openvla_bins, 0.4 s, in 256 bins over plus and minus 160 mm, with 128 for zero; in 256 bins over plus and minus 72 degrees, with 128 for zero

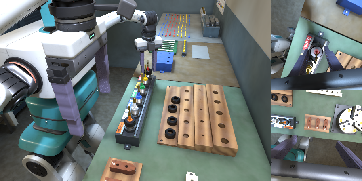R -92 32 403, 2 82 57, -25 56 -79, 128. L 65 -110 997, 2 82 57, 95 -19 24, 50. Base. Camera 581, -2 -82 -57

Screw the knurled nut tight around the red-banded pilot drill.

128 128 128 128 128 128 255 128 128 129 126 58 80 100 128 128 128
